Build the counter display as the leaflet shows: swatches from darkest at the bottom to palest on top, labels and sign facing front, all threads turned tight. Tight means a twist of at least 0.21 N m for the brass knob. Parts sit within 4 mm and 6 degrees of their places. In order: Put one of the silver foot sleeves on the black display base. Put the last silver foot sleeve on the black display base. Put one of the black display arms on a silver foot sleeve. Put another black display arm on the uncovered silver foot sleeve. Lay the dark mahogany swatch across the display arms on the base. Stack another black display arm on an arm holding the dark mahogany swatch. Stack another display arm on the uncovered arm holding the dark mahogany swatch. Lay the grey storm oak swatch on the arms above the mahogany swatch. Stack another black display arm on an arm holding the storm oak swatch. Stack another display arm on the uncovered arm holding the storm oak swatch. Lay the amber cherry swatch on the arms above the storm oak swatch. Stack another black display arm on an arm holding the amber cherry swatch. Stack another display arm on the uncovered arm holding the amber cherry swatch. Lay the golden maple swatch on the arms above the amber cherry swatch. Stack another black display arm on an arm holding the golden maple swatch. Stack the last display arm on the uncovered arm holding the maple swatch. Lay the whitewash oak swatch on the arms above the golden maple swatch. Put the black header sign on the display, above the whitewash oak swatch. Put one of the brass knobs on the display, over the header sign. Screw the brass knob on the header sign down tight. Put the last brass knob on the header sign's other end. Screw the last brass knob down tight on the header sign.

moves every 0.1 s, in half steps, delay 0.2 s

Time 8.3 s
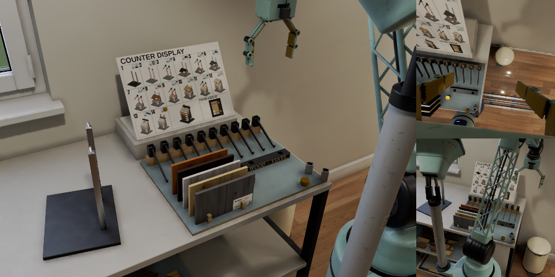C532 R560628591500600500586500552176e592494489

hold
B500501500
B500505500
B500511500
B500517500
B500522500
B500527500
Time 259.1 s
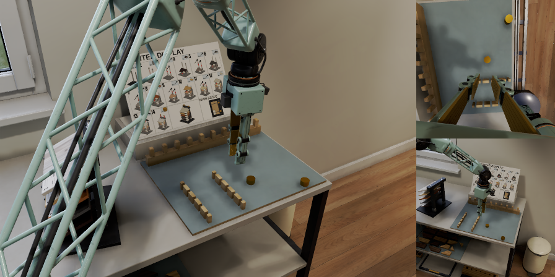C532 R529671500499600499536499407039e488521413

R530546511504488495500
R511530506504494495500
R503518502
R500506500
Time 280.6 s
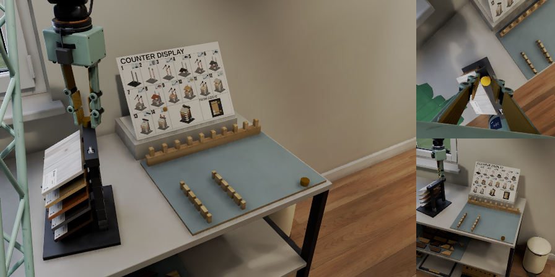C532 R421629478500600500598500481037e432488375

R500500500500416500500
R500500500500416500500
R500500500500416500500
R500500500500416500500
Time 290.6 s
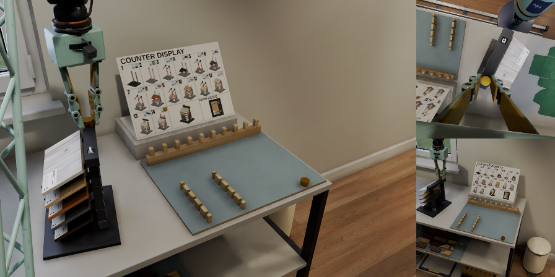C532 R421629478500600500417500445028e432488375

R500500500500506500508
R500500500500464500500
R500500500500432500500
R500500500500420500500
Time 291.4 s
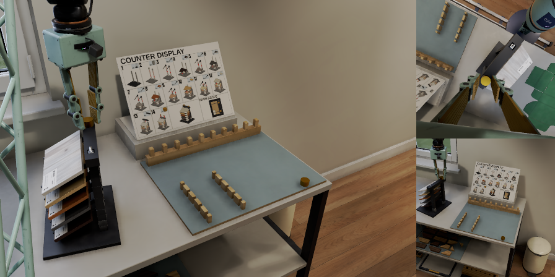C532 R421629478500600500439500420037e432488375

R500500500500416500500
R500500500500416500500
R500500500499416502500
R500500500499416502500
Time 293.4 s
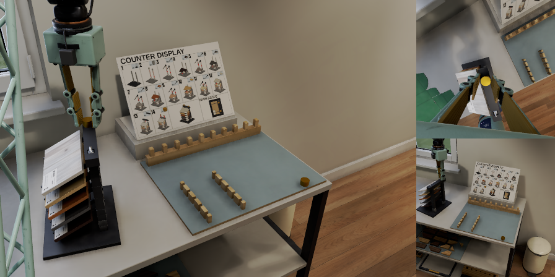C532 R421629478500600499600500493037e432488375

R500500500500472500500
R500500500500474500500
R500500500500474500500
R500500500500462500500
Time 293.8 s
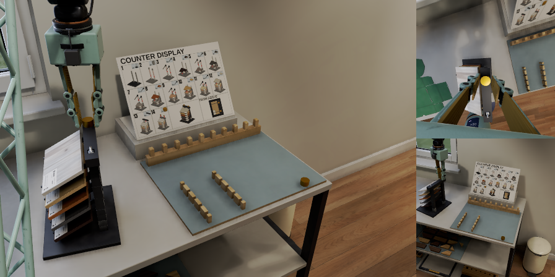C532 R421629478500600499599500514037e432488375

R500500500500440500500
R500500500500424500500
R500500500500432500500
R500500500502454501500
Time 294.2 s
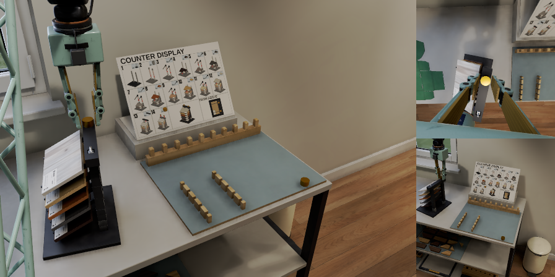C532 R421629478500600499591500542037e432488375

R499500502500468500500
R500500500500472500500
R500500500500472500500
R501500498500474500500
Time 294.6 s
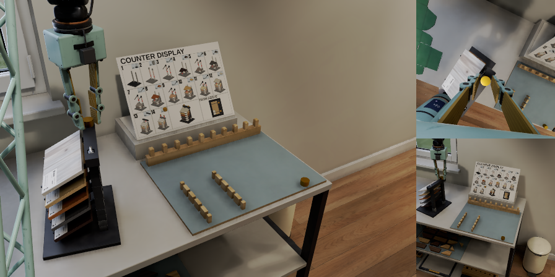C532 R421629478500600500568500573037e432488375

R500500500500474500500
R499500502500472500500
R500500500500458500500
R500500500500436500500
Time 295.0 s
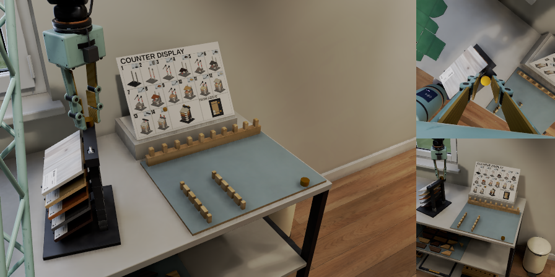C532 R421629478500600499552501586037e432488375

R500500500500422500500
R500500500502436501500
R500500500502458501500
R500500500500470500500
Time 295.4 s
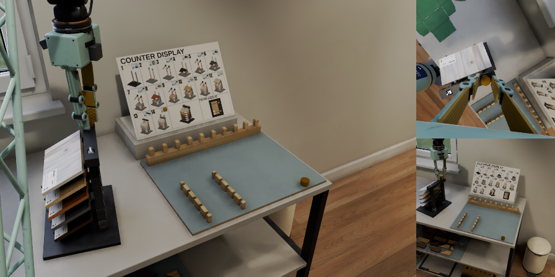C532 R421629478500600499512501599037e432488375

R500500500500472500500
R500500500500472500500
R501500498500472500500
R500500500500472500500
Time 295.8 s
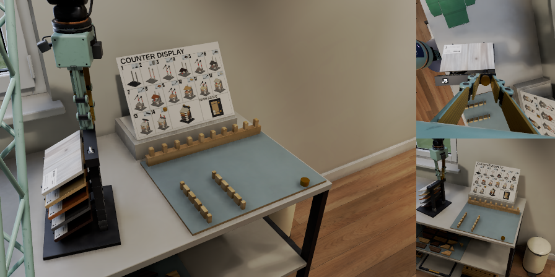C532 R421629478500600500485500599037e432488375

R500500500500472500500
R500500500500454500500
R500500500500432500500
R500500500500420500500
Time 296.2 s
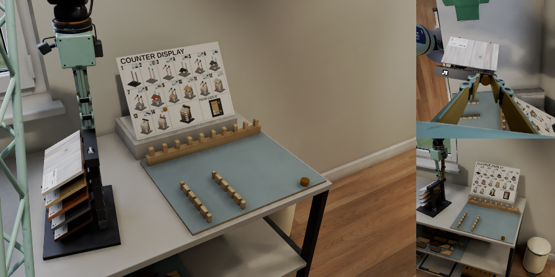C532 R421629478500600500465500594037e432488375

R500500500500416500500
R500500500500416500500
R500500500500428500500
R500500500500452500500
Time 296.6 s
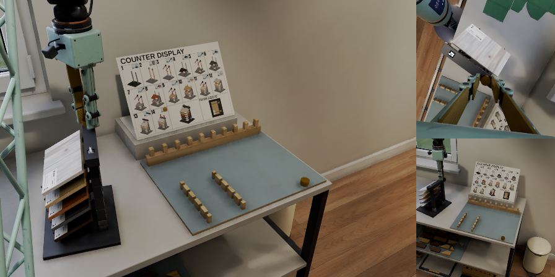C532 R421629478500600500422500562037e432488375

R500500500499472502500
R500500500499482502500
R500500500500482500500
R500500500500482500500
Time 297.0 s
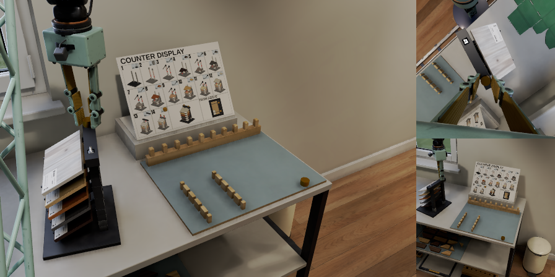C532 R421629478500600499404500528037e432488375

R500498500500484500500
hold
hold
hold
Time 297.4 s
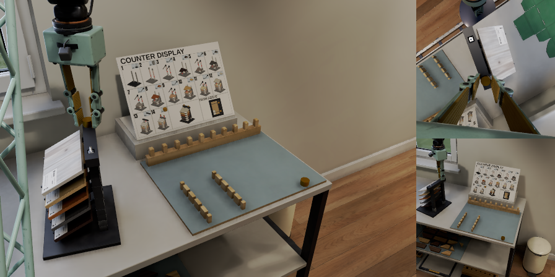C532 R421629478500600499401500515037e432488375

R500500500500524500479
R500500500500548500500
R500500500500568500500
R500500500500580500500
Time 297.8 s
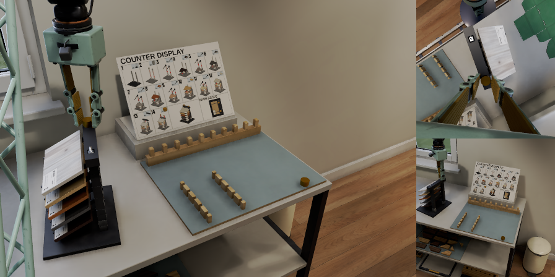C532 R421629478500600499402500520036e432488375

R500500500501584498500
R500500500501584498500
R500500500500584500500
R500500500499586502500
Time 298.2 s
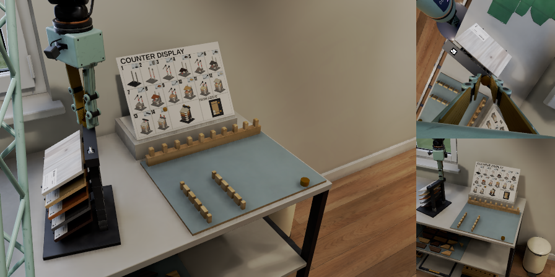C532 R421629478500600500426500568029e432488375

R500500500499586502500
R500500500498584499500
R500500500498584499500
R500500500498584499500
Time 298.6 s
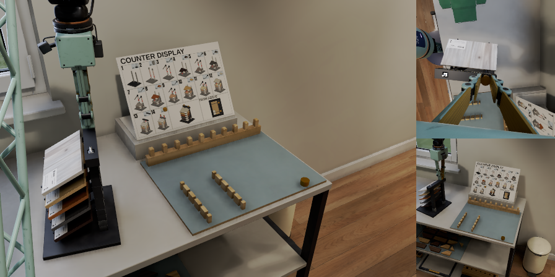C532 R421629478499600500480500598029e432488375

R500500500500578500500
R500500500500558500500
R500500500500538500500
R500500500500528500500
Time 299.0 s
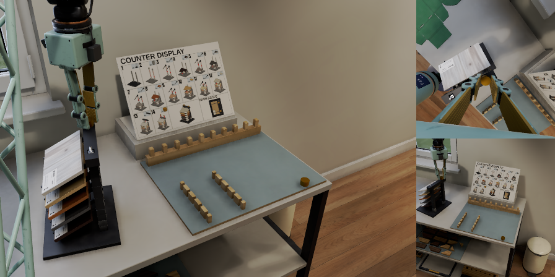C532 R421629478500600500538500592029e432488375

R500500500500528500500
R500500500500528500500
R500500500500528500500
R500500500500528500500
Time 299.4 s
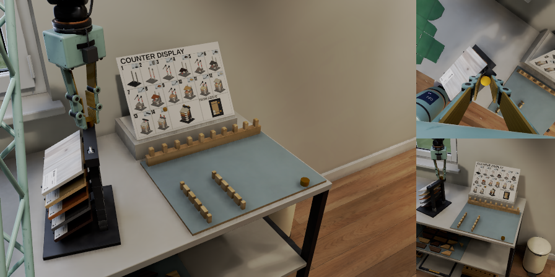C532 R421629478500600500560500580029e432488375

R500500500500532500500
R500500500500552500500
R500502500500574500500
R500502500498584499500
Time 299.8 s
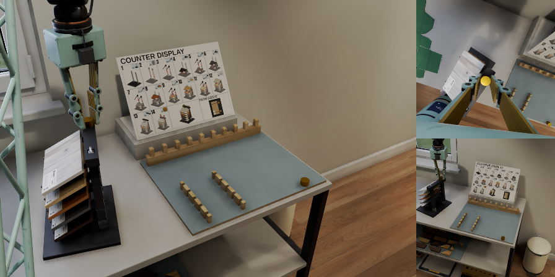C532 R421629478500600500576500565029e432488375

R500502500498584499500
R500502500500584500500
R500502500502568501500
R500502500500546500500
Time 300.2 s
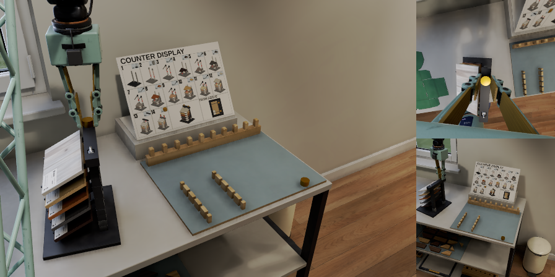C532 R421629478500600499599500515029e432488375

R500500500497532500500
R500500500499528502500
R500500500500528500500
R500500500501528498500
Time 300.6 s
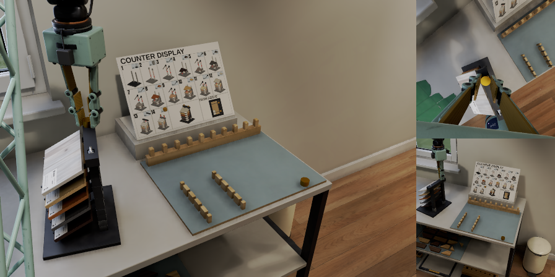C532 R421629478500600499597500476029e432488375

R500500500500528500500
R500500500500528500500
R500500500500542500500
R500500500500564500500
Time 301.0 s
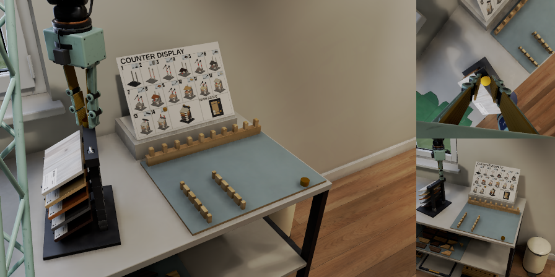C532 R421629478500600500590500456029e432488375

R500500500500580500500
R500500500500584500500
R500500500500584500500
R500500500498584499500
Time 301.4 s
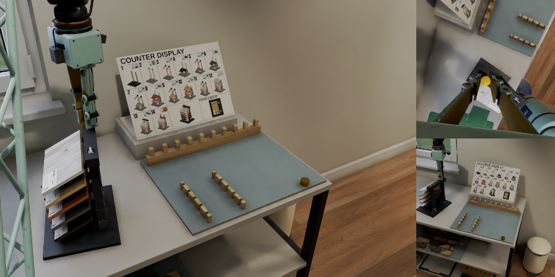C532 R421629478500600500564500423029e432488375

R500502500498584499500
R500502500500584500500
R500500500500584500500
R500500500500584500500
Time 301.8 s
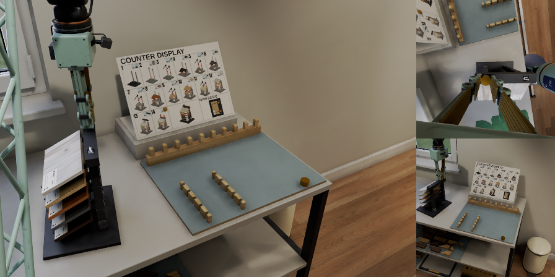C532 R421629478500600500508500400029e432488375

R500500500500586500500
R500502500500586500500
R500502500500584500500
R500502500500578500500
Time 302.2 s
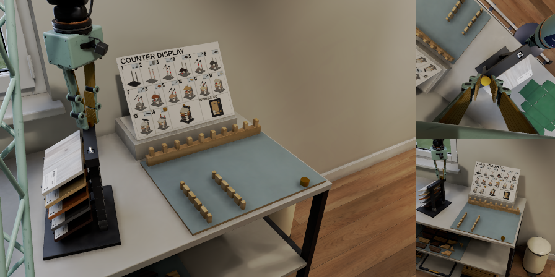C532 R421629478500600500449500414029e432488375

R500500500500556500500
R500500500500532500500
R500500500500520500500
R500500500500518500500
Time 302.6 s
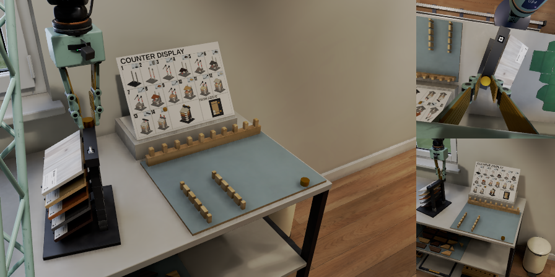C532 R421629478500600500412500452029e432488375

R500500500500518500500
R500500500500512500510
R500500500500486500508
R500500500500456500500
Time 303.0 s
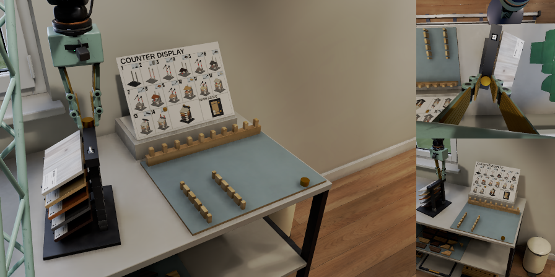C532 R421629478500600500406500465029e432488375

R500500500500432500500
R500500500500420500500
R500500500500416500500
R500500500500416500500
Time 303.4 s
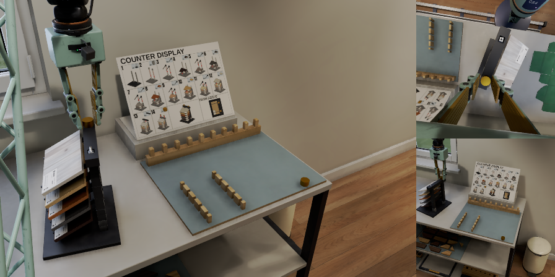C532 R421629478500600500418500442037e432488375

R500500500500416500500
R500500500500414500500
R500500500500416500500
R500500500500416500500
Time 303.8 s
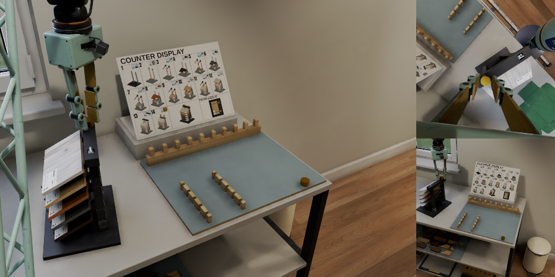C532 R421629478500600500467500406037e432488375

R500500500500416500500
R500500500499416502500
R500500500499424502500
R502502501500444500500
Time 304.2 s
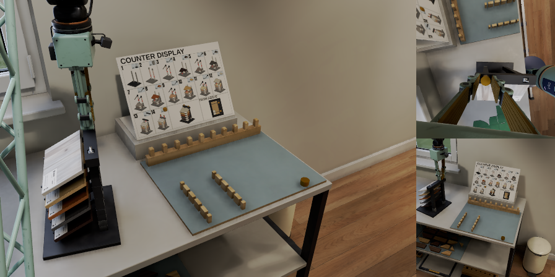C532 R421629478500600500528500404037e432488375

R500500500500464500500
R500500500500472500500
R500500500500472500500
R500500500500472500500
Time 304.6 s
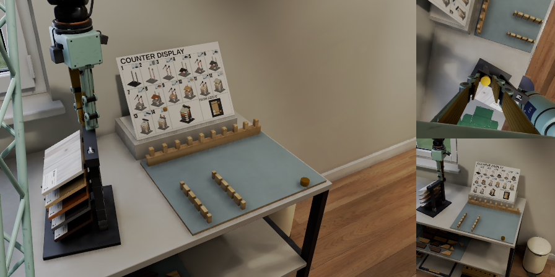C532 R421629478500600499565500424037e432488375

R500500500500474500500
R500500500500474500500
R500500500502466501500
R500500500502444501500
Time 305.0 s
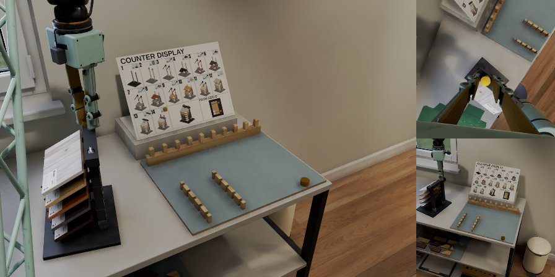C532 R421629478500600499579500439037e432488375

R500500500500426500500
R500500500500416500500
R500500500500414500500
R500500500500416500500
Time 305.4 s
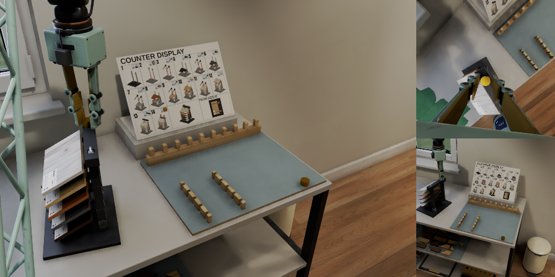C532 R421629478500600500596500473037e432488375

R499500502500416500500
R500500500500416500500
R501498498502420501500
R500500500500440500500
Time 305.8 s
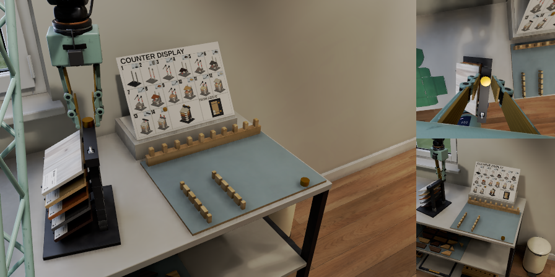C532 R421629478500600499594500534037e432488375

R500500500500462500500
R499502502500472500500
R501500498500472500500
R500500500500472500500
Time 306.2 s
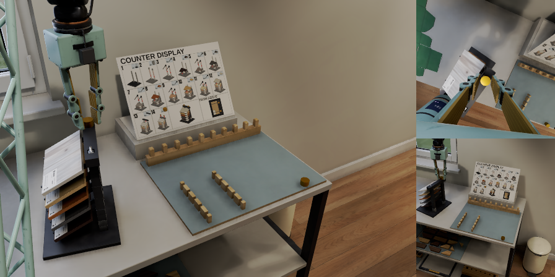C532 R421629478500600499570500571037e432488375

R500500500500472500500
R500500500500472500500
R500500500500470500500
R500500500500450500500
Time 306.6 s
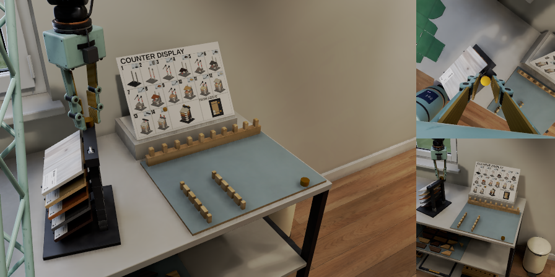C532 R421629478500600499554501584037e432488375

R500500500500428500500
R500500500500426500500
R500500500502446501500
R500500500502464501500
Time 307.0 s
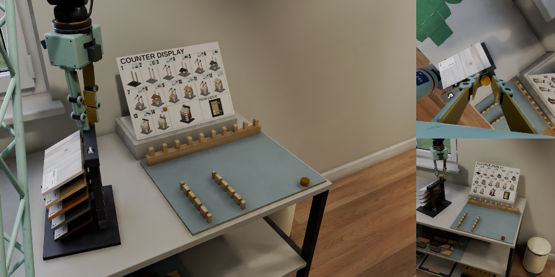C532 R421629478500600499521501598037e432488375

R500500500500472500500
R500500500500472500500
R500500500500472500500
R501500498500472500500
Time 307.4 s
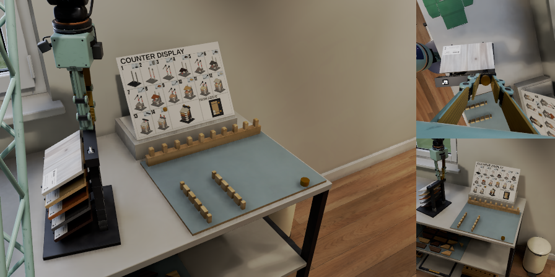C532 R421629478500600500488500599037e432488375

R500500500500472500500
R500500500500466500500
R500500500500446500500
R500500500500426500500
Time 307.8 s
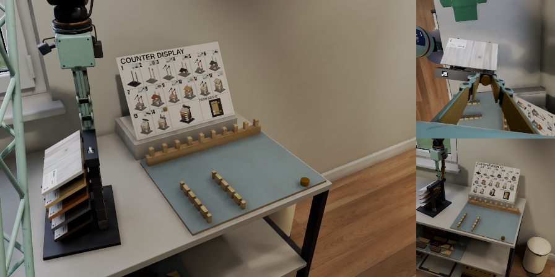C532 R421629478500600500468500595037e432488375

R500500500500416500500
R500500500500416500500
R500500500500416500500
R500500500500424500500
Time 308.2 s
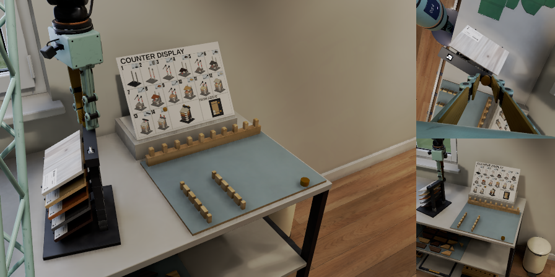C532 R421629478500600500428500569037e432488375

R500500500499438502500
R500500500499460502500
hold
hold
